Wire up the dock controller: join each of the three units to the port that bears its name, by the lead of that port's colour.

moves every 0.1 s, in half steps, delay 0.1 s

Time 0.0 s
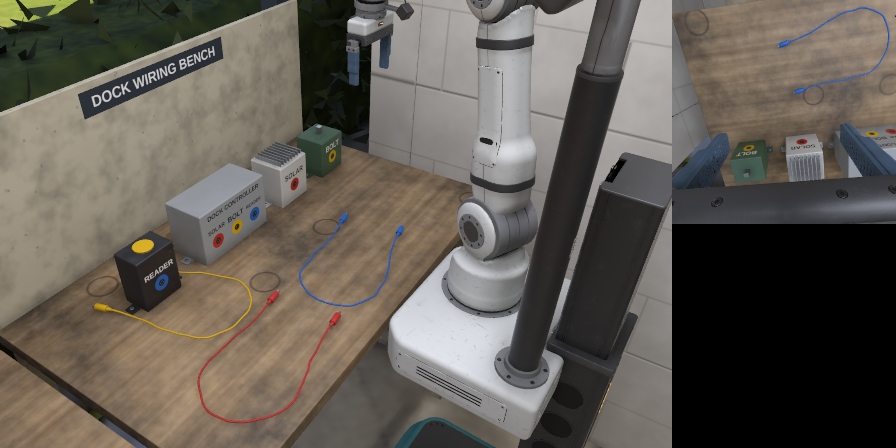C535 R517623562501600500440500420110e561555481

hold
R500504500
R500514500e500514500
R500528500e500532500
R500542500e500544500
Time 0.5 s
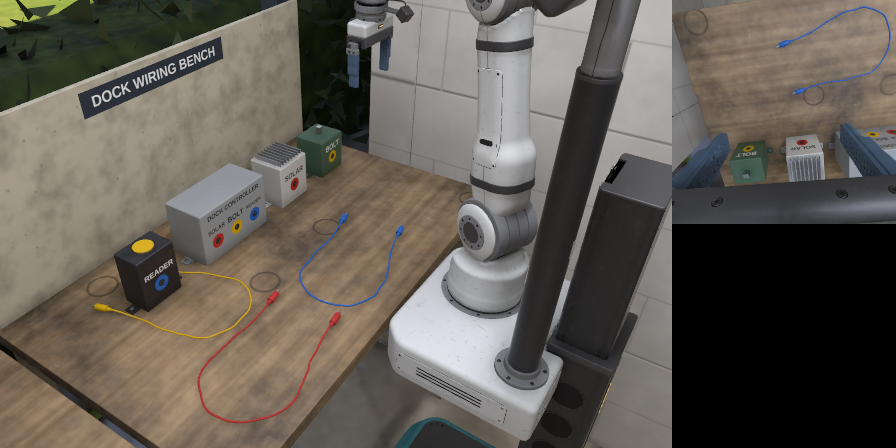C535 R517625562501600500440500420110e561556481

R500552500e500544500
R500552500e500542500
R500546500e500542500
R500542500e500542500
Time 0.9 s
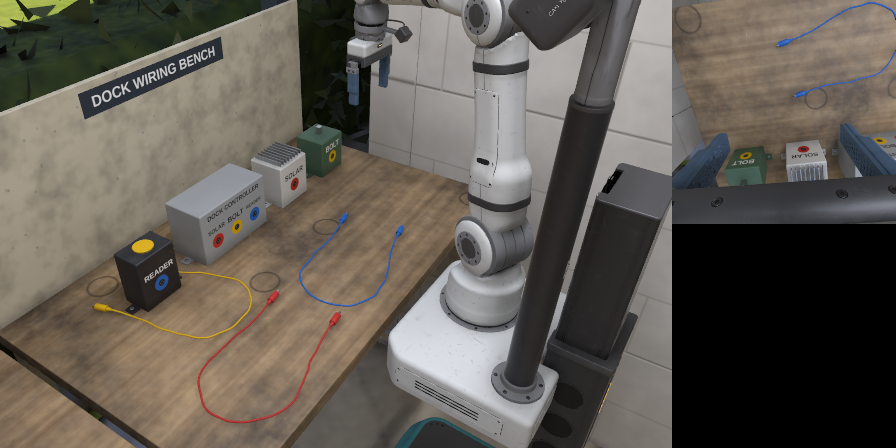C535 R517636562501600500440500420110e561565481

R500542500e500542500
R500540500e500542500
R500542500e500542500
R500540500e500542500
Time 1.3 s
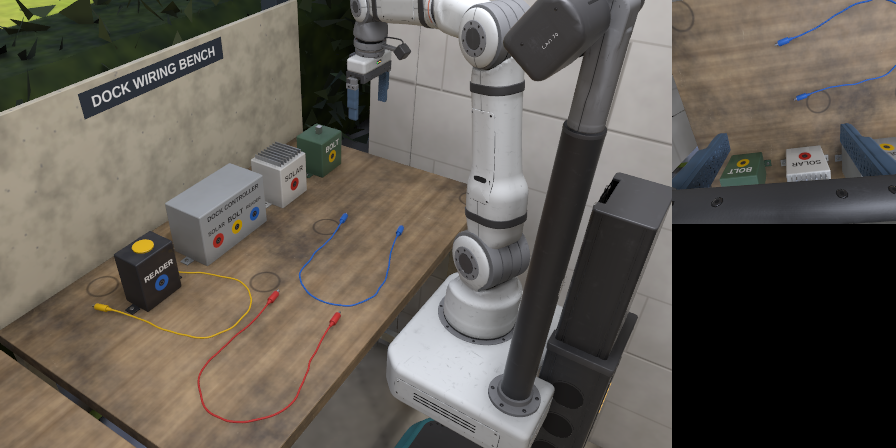C535 R517645562501600500440500420110e561574481

R500542500e500542500
R500540500e500542500
R502536499e502542499
R502526499e502540499
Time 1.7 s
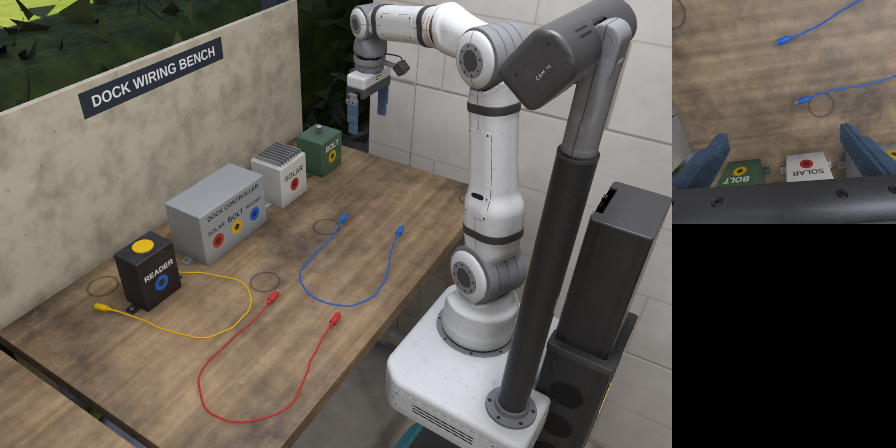C535 R517653562501600500440500420110e561582481

R500512500e502524499
hold
R500500500
hold
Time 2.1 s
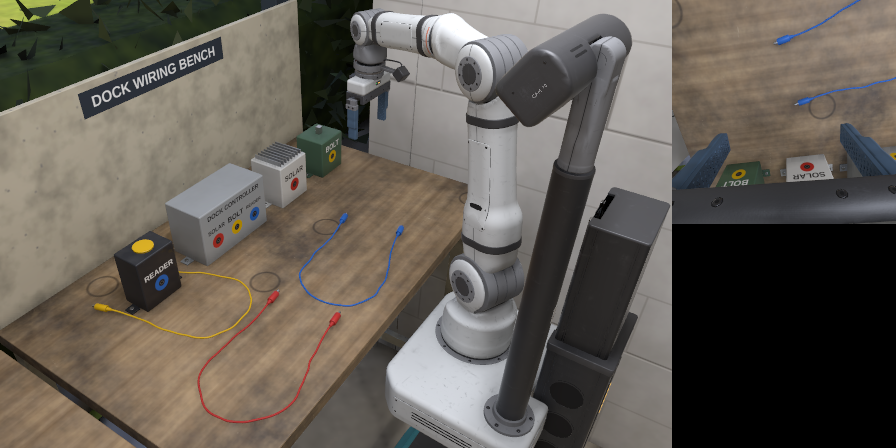C535 R517655562501600500440500420110e561588481

hold
R482508481500498500495
R461516461501498502486
R441524439502496503500
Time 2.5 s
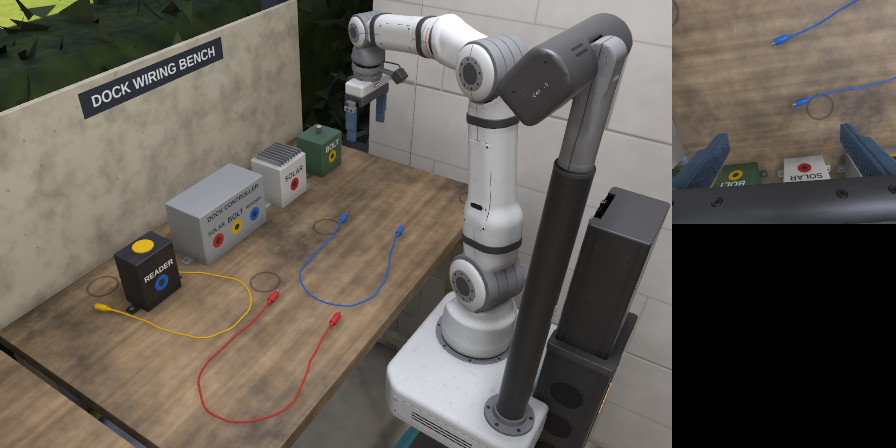C535 R515657560501600500441500419110e561587481

R430526429502496503474
R425530423503494505500
R424530424502494506479
R424530421502494506500
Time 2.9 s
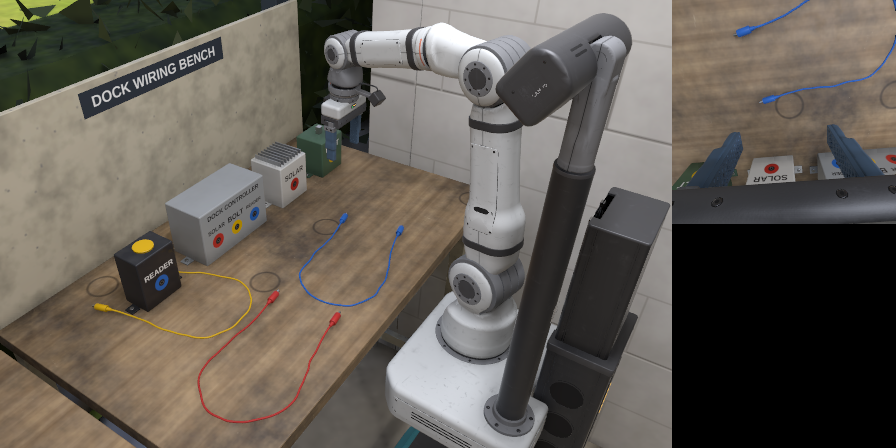C535 R501663545498600502444501417080e562587475

R424530421502494506483
R424532421502492506500
R423532422502492506483
R423532422503492508500
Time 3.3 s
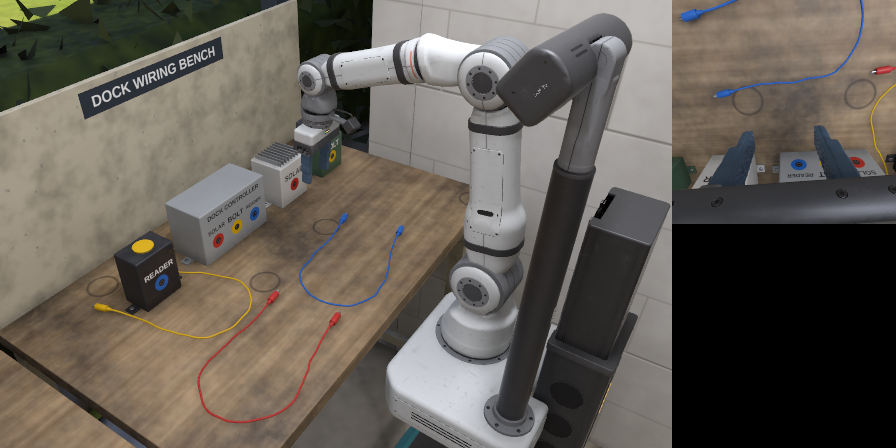C535 R485669529495600504448501415054e561587473

R421530420503492508485
R423530419503492508500
R423532422502492506488
R423532422502492506500
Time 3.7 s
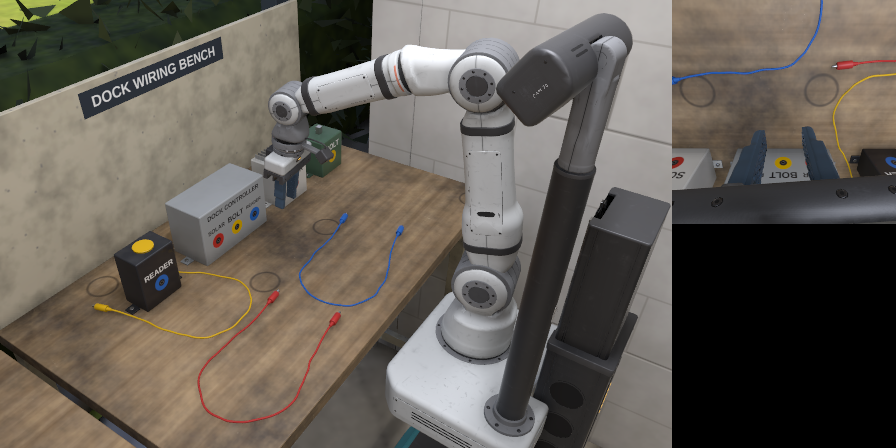C535 R469675513490599506452501412031e556587472

R423530422503492508500
R421530420503492508500
R423532422500492507500
R423532422500492507500
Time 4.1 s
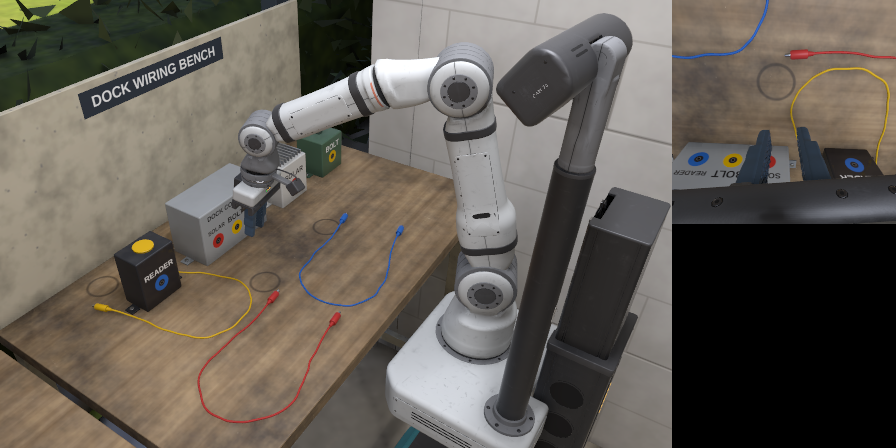C535 R453682496485599508457501410025e547589472

R423530422502492506500
R421530420503492508500
R423532422502494506500
R424532424502494506500
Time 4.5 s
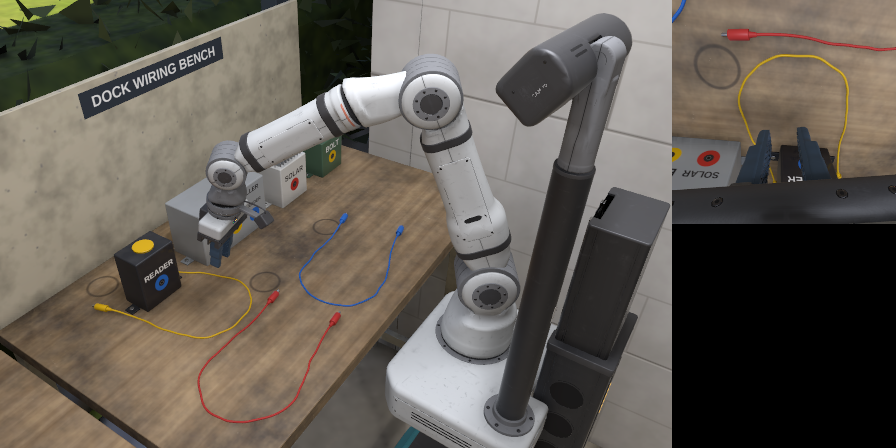C535 R437689480481598508463501407025e535592469

R424534424501494504500
R428544433
R434554446499498503500
R450554466
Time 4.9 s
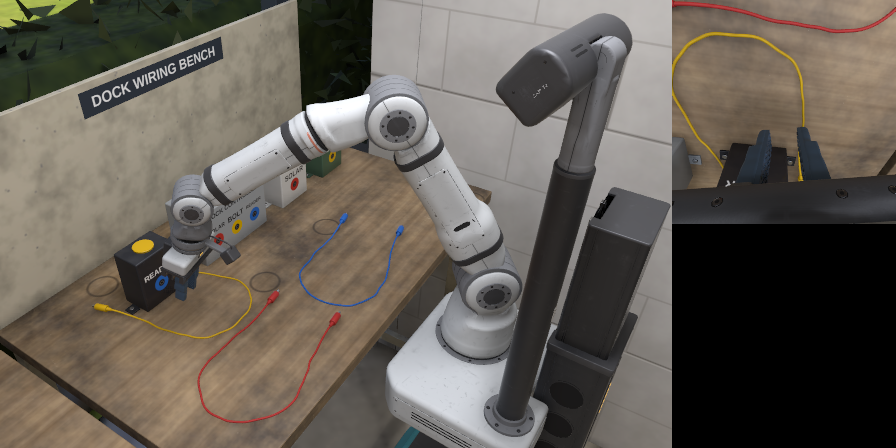C535 R421697465478597509465501406025e520599464

R469546483
R488528496
hold
hold
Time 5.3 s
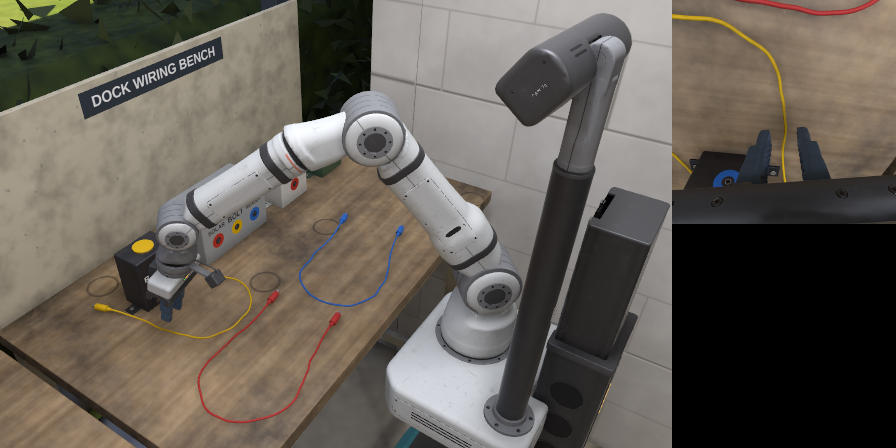C535 R416705462478597508466500406025e511605462

hold
hold
hold
R496512501497500495500
R491528501494500487500
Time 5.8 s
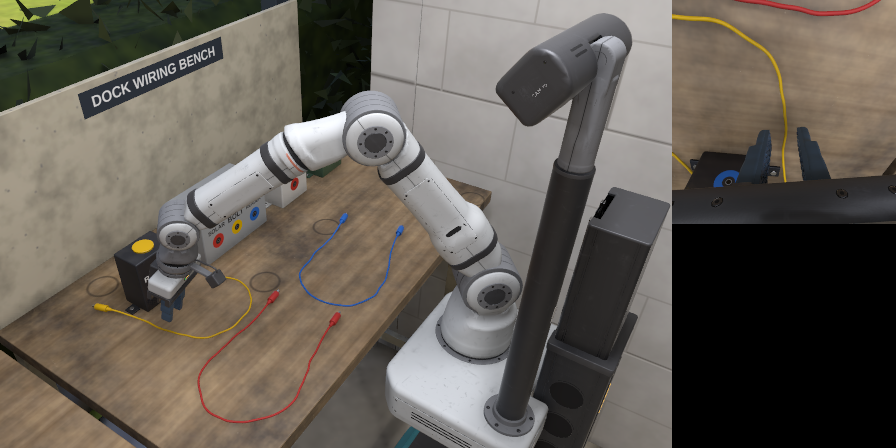C535 R416705462478597508466500406025e511605462

R489540502494500480500
R491542501493500478500
R496540501494500485500
R497538502496500491500
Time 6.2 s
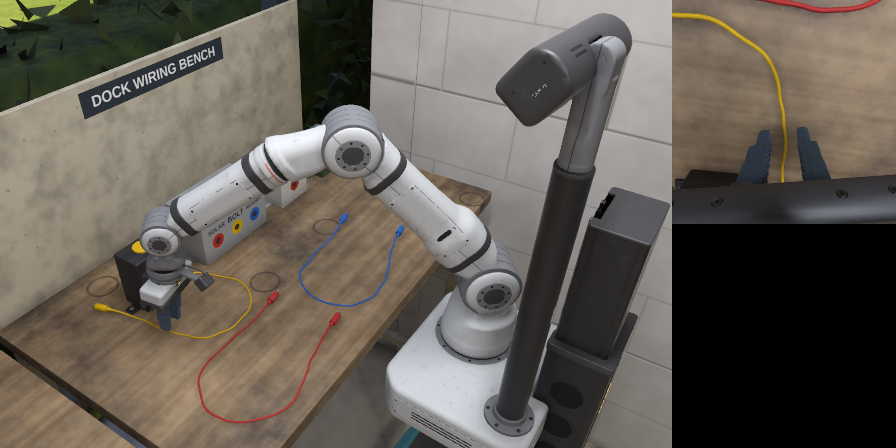C535 R414713462491600503466500406025e503611463

R498530501
R500520500
R502510499
hold
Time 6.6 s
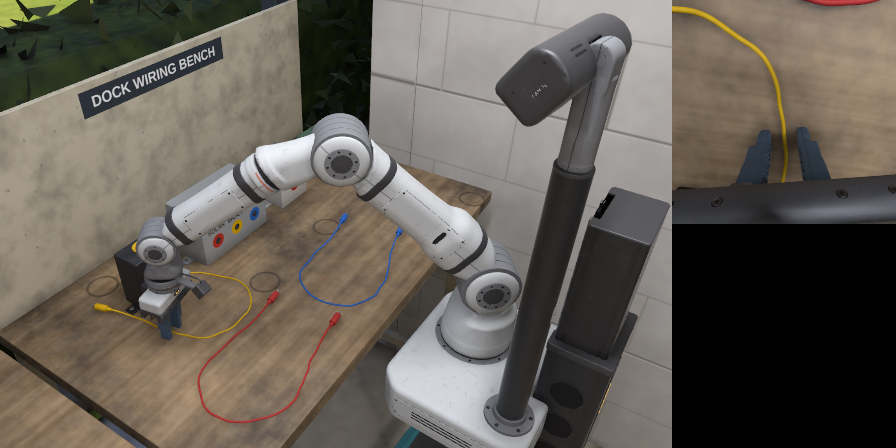C535 R413719463493600502466500406025e499615464

R500502500
R500502500500500500475
hold
hold
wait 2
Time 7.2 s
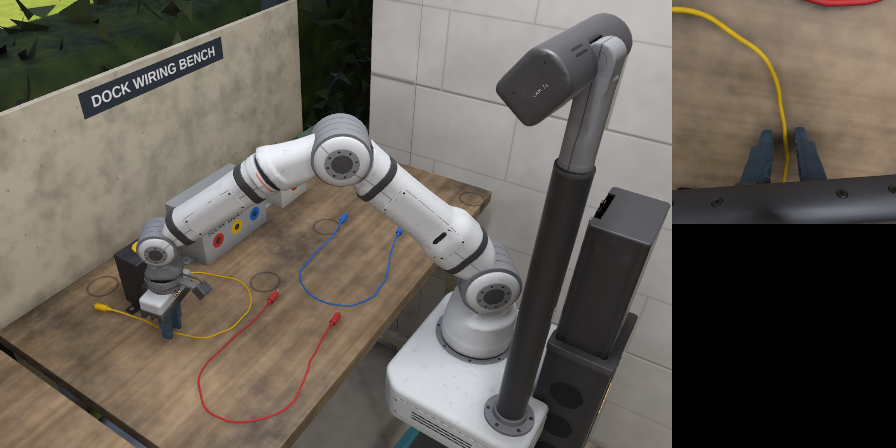C535 R414719463493600502466500406016e499615464

hold
hold
hold
hold
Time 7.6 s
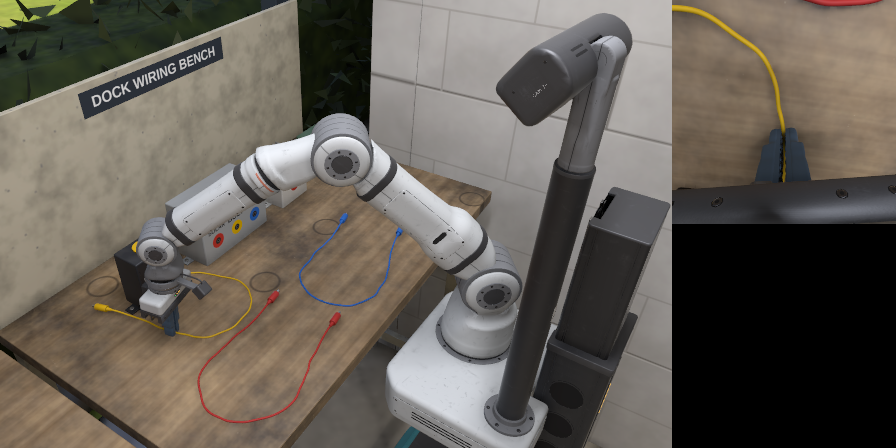C535 R414719463493600502466500406003e499615464

R496488491500506500500
R491474480500512500500
R490458471500520500500
R494452463500524500500
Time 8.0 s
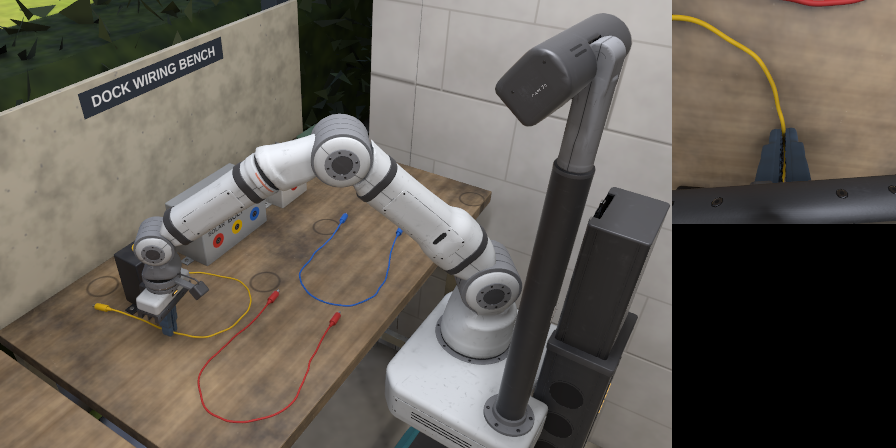C535 R413716461494600503462500408003e499615463

R510454454500526500500
R528462449500524500500
R547476448500516500500
R557490452
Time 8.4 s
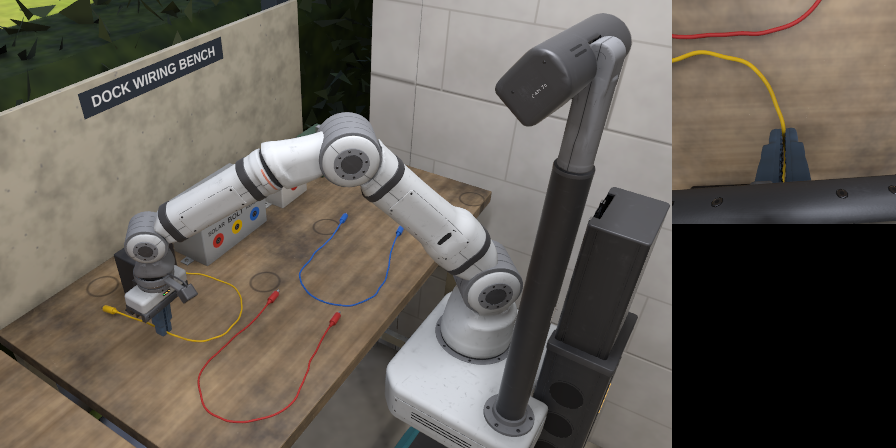C535 R414707452494600504446500416003e503612459

R563498454
R563498454
R563500454
R563504454
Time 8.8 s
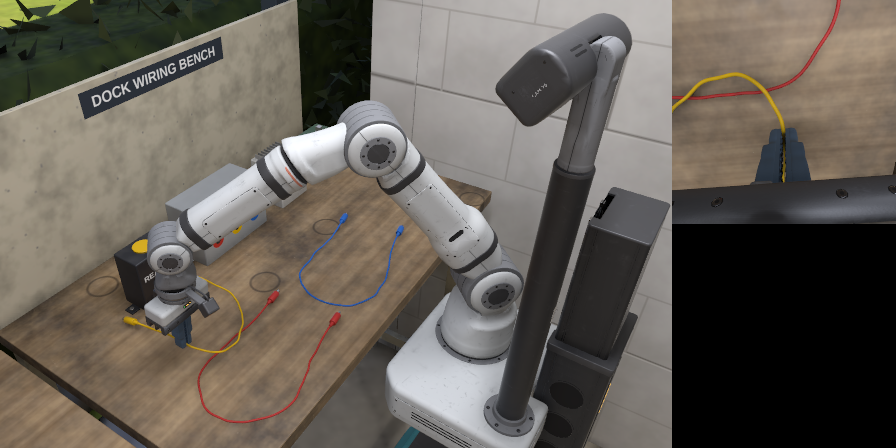C535 R427706442494600504444500417003e512605455

R563514457
R558524460
R547536466
R537542472
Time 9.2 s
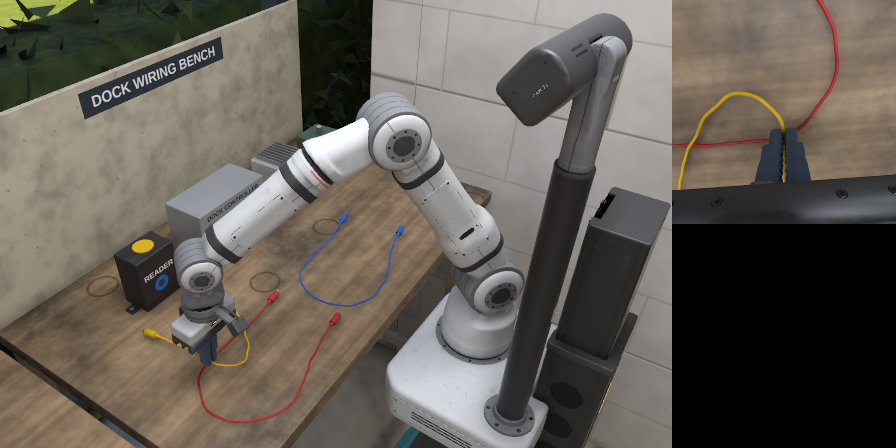C535 R439709433494600504444500417003e519601452

R528540481
R523530487499500498521
R512516492
R503506498
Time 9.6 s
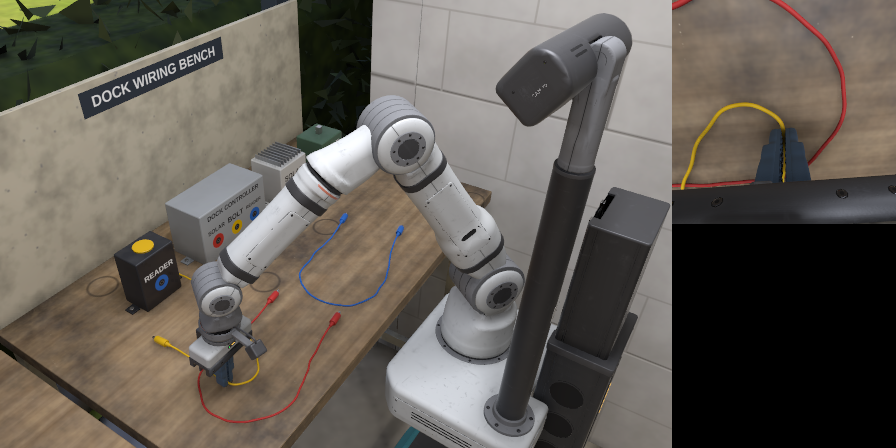C535 R446716429494600504444500417003e519601449

hold
hold
hold
hold
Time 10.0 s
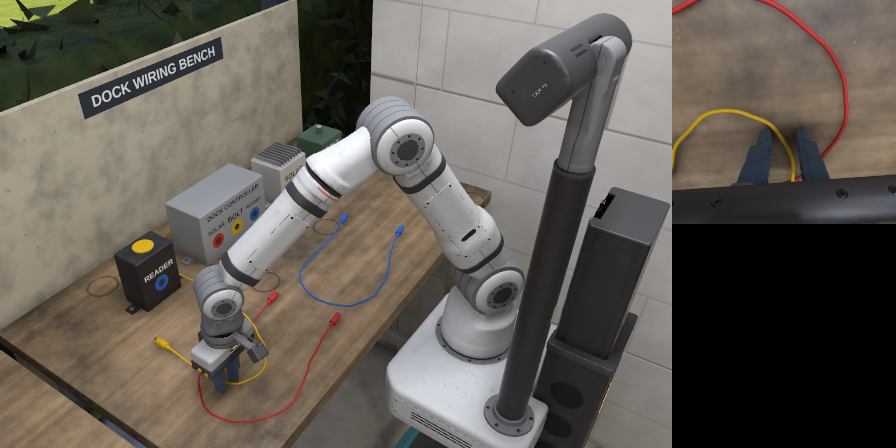C535 R446717428495600504444500417024e519601449

hold
R499474503501502502500
R498448508502502503500
R495428525503502505500
R490426546503504505500
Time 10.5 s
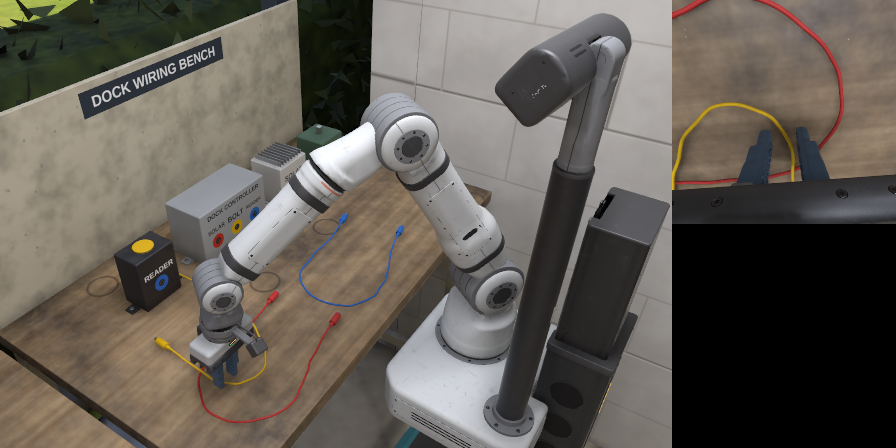C535 R446712429493600505443500418024e522600450

R484442572503506505500
R479464590505506507500
R477484601506508508500
R475496602506508508500
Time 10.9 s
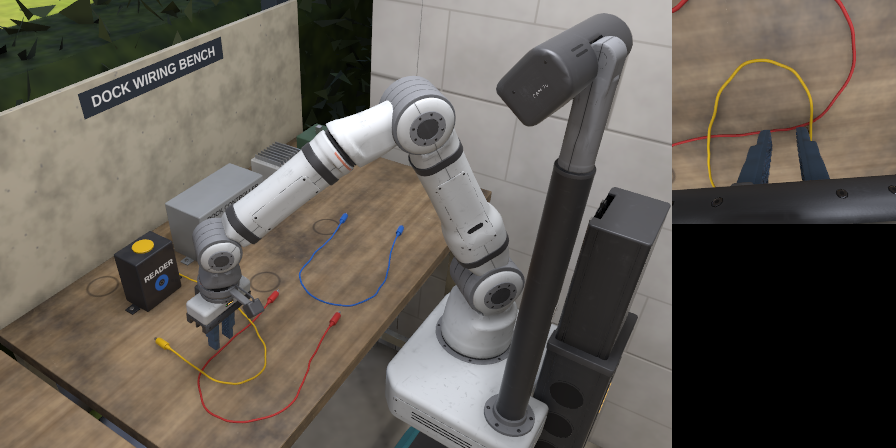C535 R443700442490599507440500420024e528596456

R476500603507508507500
R476502603506506505500
R476504603506506505500
R476506603506506505500
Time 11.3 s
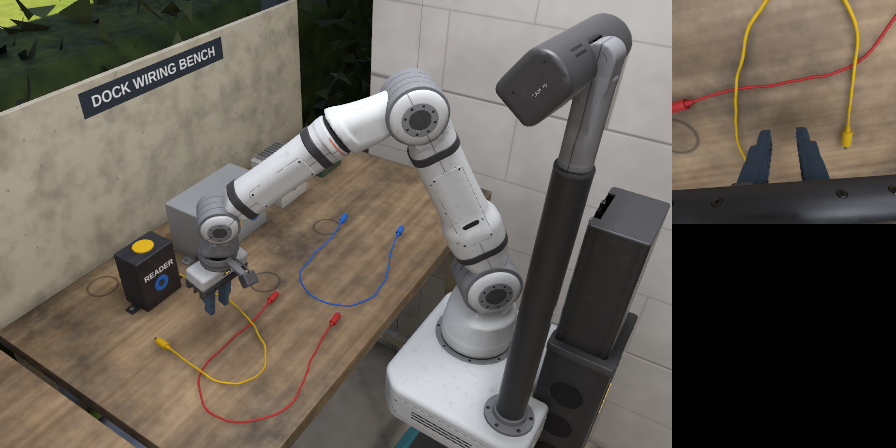C535 R438700464485598512436500423024e527595463

R476510596506506505500
R478516588503504505500
R485520571
R489518551
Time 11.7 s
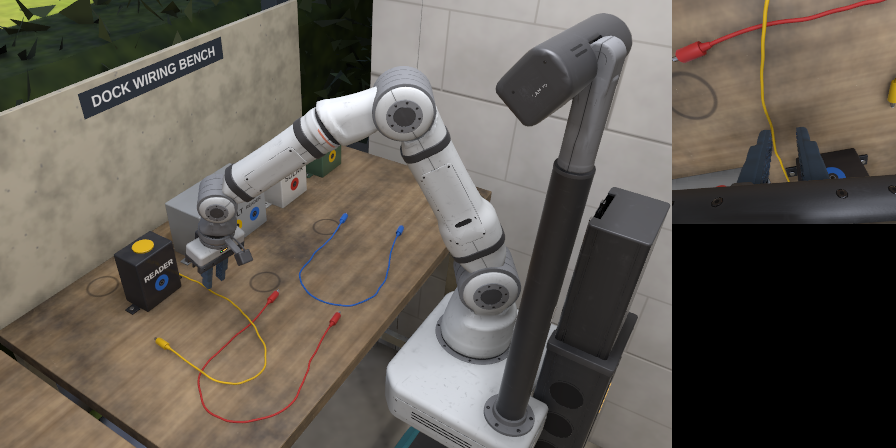C535 R433702484482597515433500425024e523597469

R494510526
hold
hold
hold
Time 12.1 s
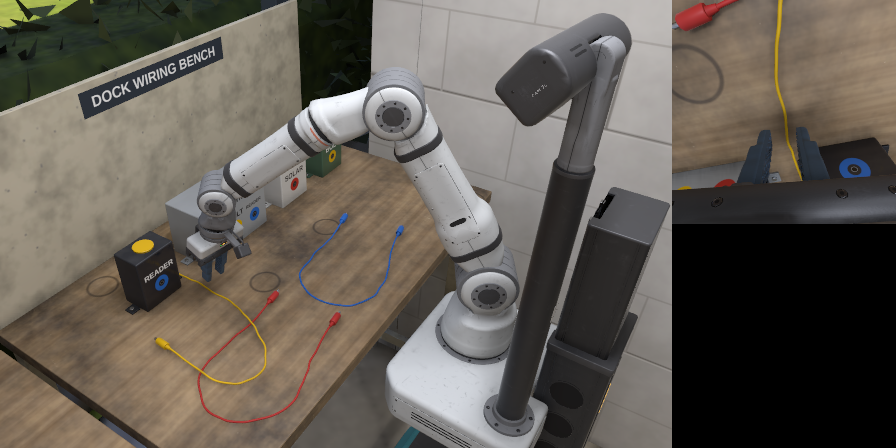C535 R432705491482597515433499425024e521599472

R497514499497496495500
R494528502493492490500
R493538505490488485500
R495540503487488485500
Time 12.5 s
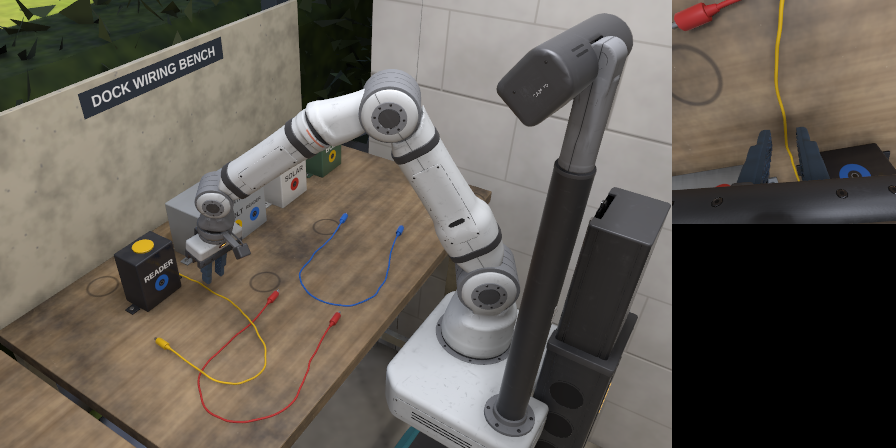C535 R431707491485598513436500424024e518600473

R497540502488490486500
R497538502493494490500
R498532501
R500522500
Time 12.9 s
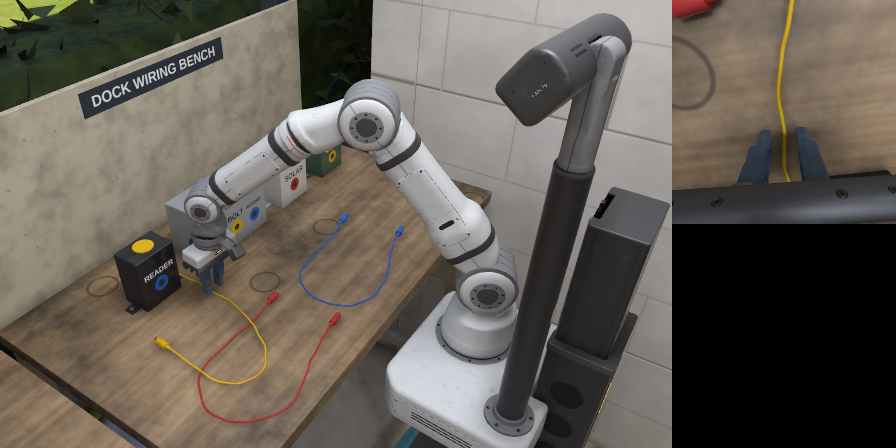C535 R430716491494600505441500419024e511606476

R502512499
hold
hold
R500502500500498500476
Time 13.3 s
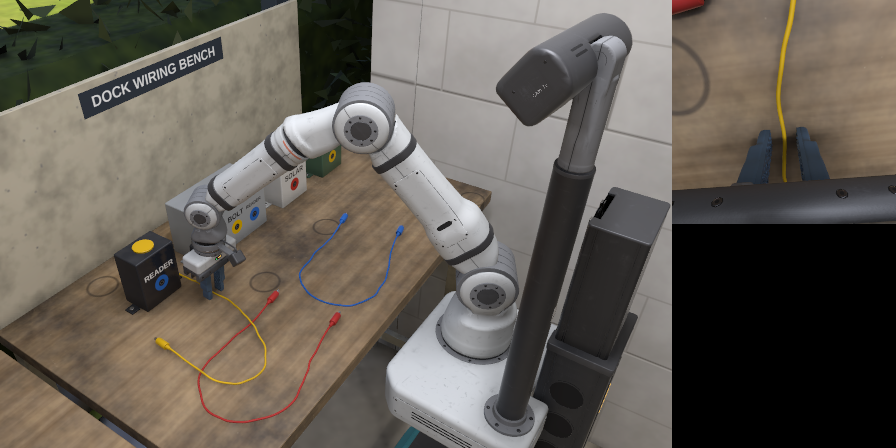C535 R430718491494600505441500419024e509607476

hold
hold
R499502498
hold
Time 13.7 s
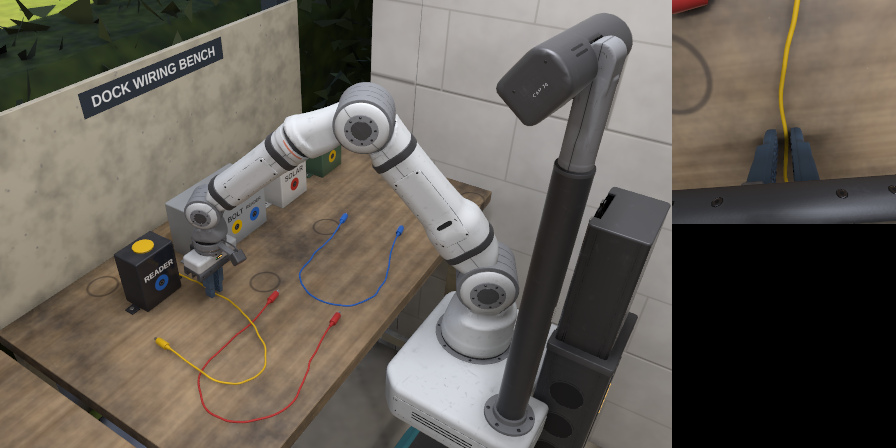C535 R431719492494600505442501419008e509607476

hold
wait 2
R505486504
R513470513500498500500
R526458528500490500500
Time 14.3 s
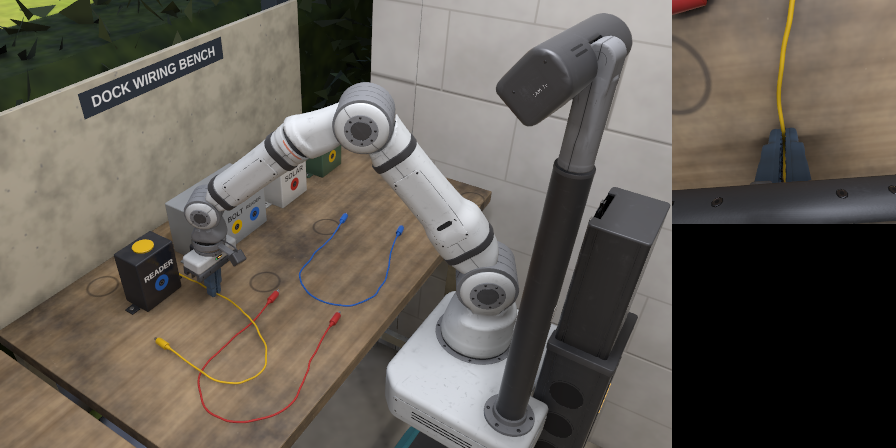C535 R431718492494600505442501419003e510606476

R537460543500482500500
R548468552500474500500
R557476551500472500500
R567482531500476500500
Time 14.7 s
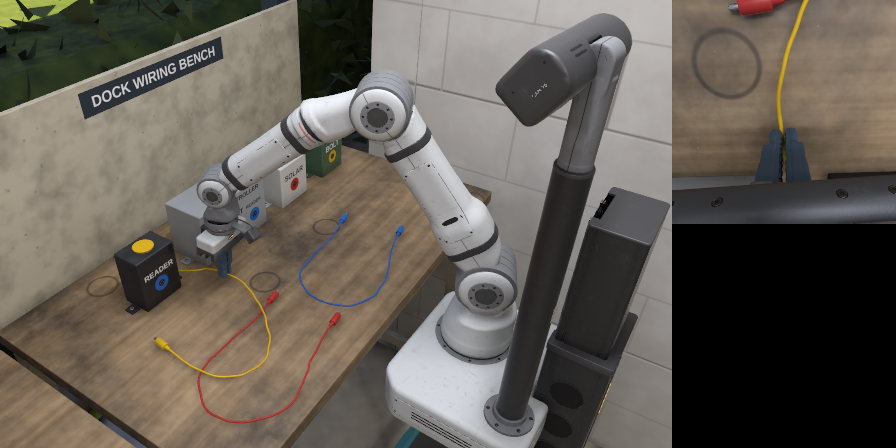C535 R438710499493600504452500412003e518601478

R576486509502484499500
R580490486502492499500
R579494470
R575498461
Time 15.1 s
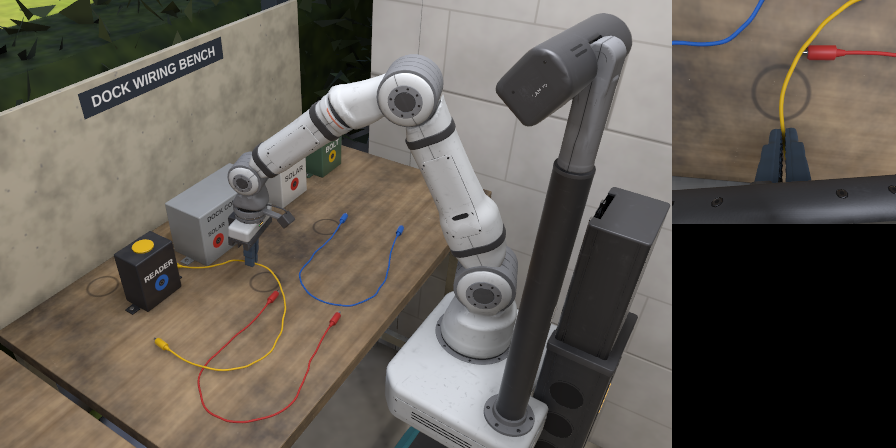C535 R453707502493600503463500407003e530595478

R573502455
R570508454
R567516452
R557528456
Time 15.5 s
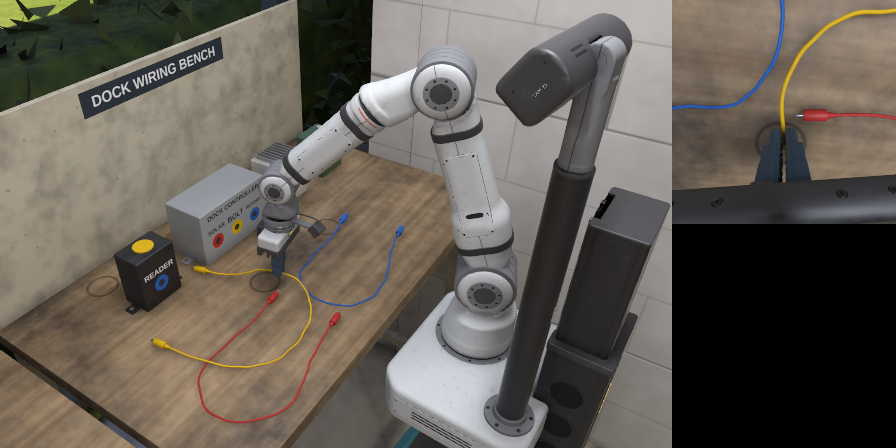C535 R468708493493600503463501407003e542590473

R549536462
R537536472
R526530482499500498521
R513518491
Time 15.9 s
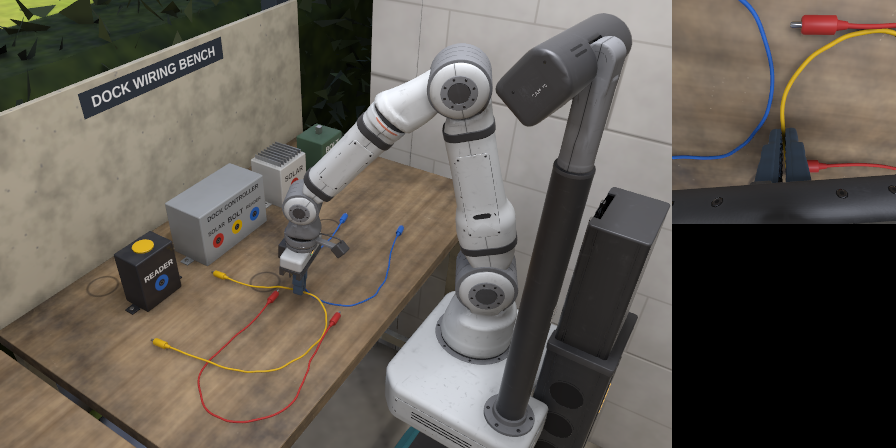C535 R479714486493600503463501407003e546589471

hold
hold
hold
hold
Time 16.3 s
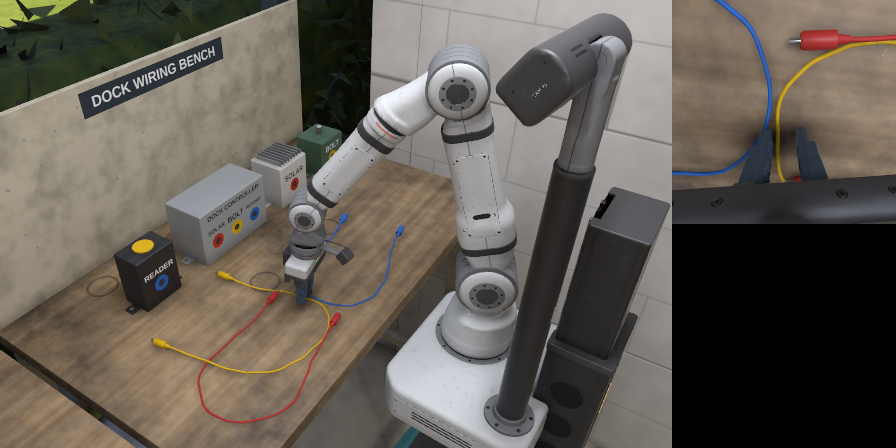C535 R480716484494600503463500407024e546589471

hold
hold
R498472501501500504500
R494442502504502509507
R481416508506506515500
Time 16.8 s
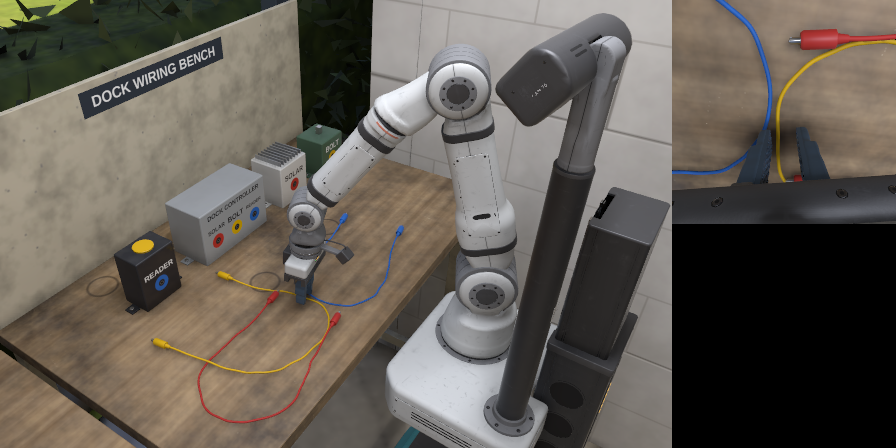C535 R480715485493600503463500407024e547589470

R460412515507508517512
R428432530509510520500
R405460538510510522500
R392486545511510524500
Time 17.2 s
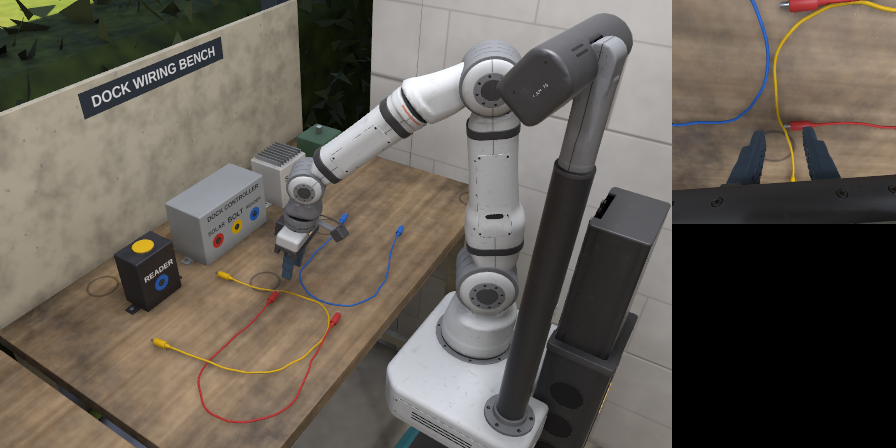C535 R472698488481598509459500409036e557587468

R391502546511510524500
R394514543511508519500
R402522541509506516500
R422528531505504511500
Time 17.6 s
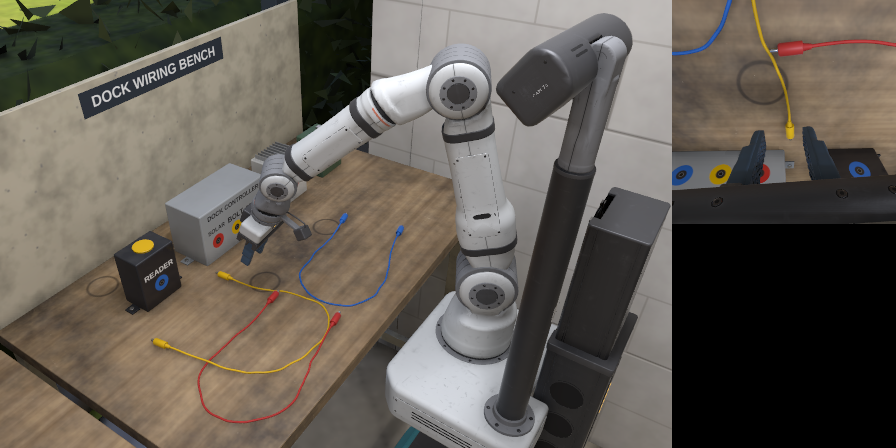C535 R450697497467593518452500412036e544590471

R449528521
R475520510
R491508504501500502500
R500500500
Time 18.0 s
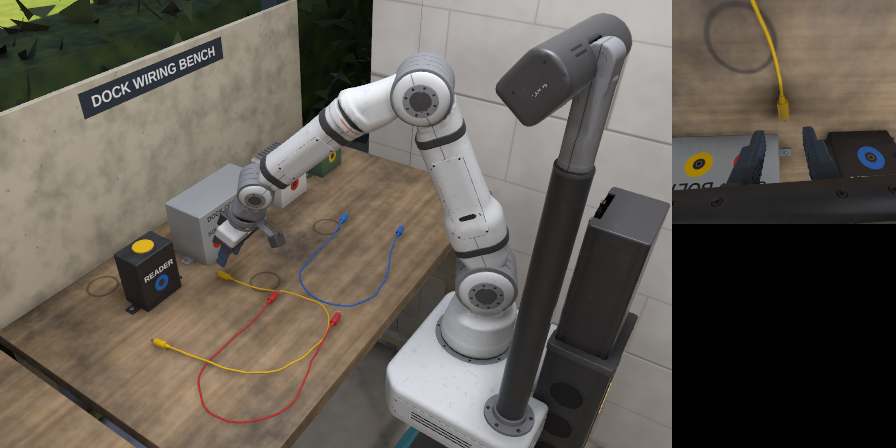C535 R438703502463591521451500413036e532594474

hold
hold
hold
R493518505
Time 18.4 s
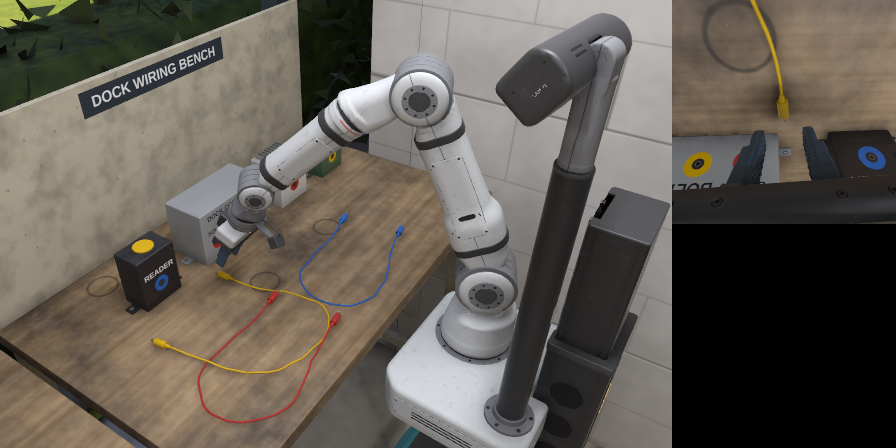C535 R438703502463590521451500413036e532594474

R486538507
R484556509499500498500
R486558507
R492548506
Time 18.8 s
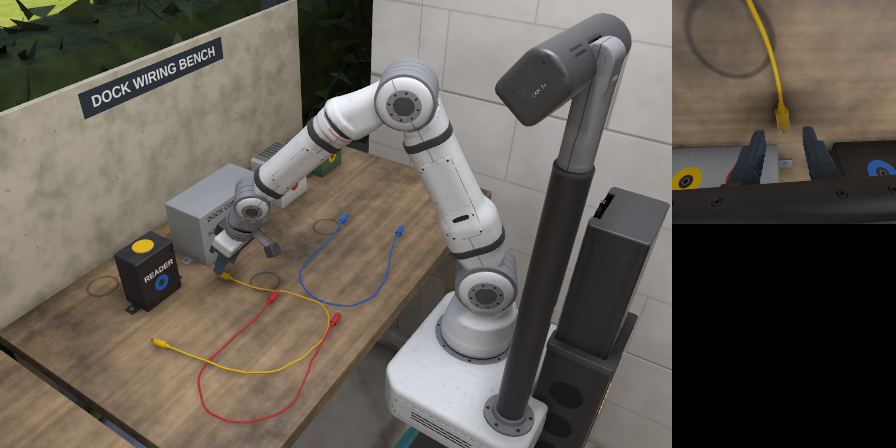C535 R435711503463591520451500413036e527596475

R495534503
R500518500
hold
hold
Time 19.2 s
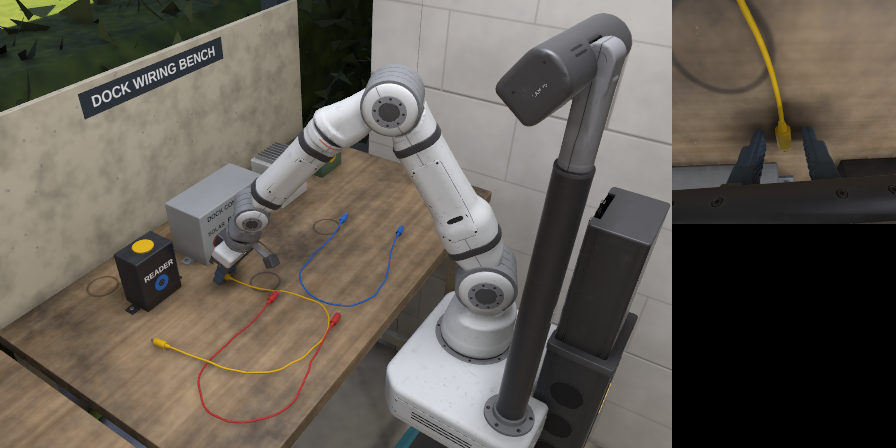C535 R434717504463591520451500413036e521599477

R500500500500500500464
hold
hold
hold
hold
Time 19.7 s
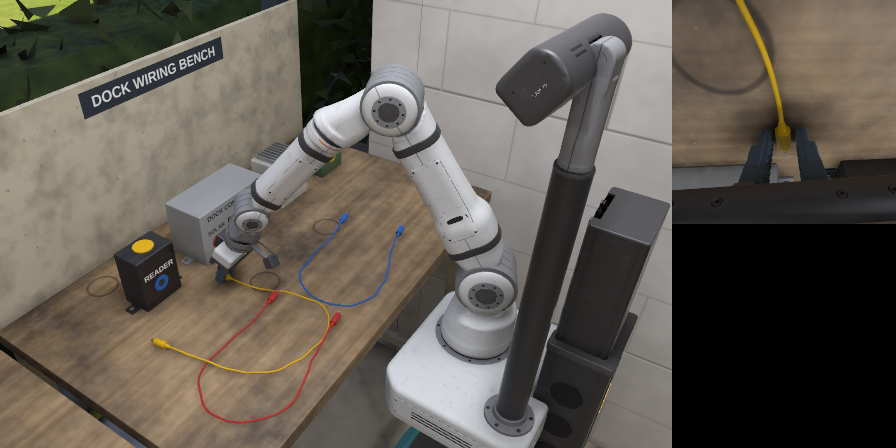C535 R434718504463591520451500413018e521599477

hold
hold
hold
R504476502
R510454510500502500500
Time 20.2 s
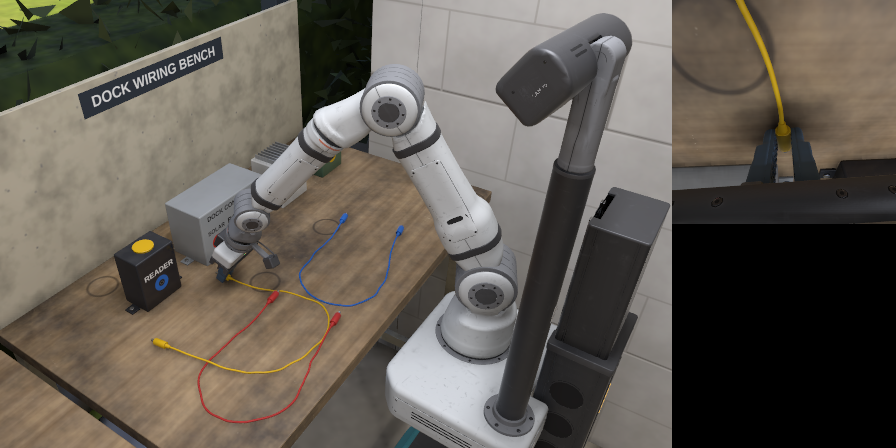C535 R434718504463591520451500413013e521599477

R528442527500506500500
R544448543502506499500
R557464558502508499500
R563484568501508502500
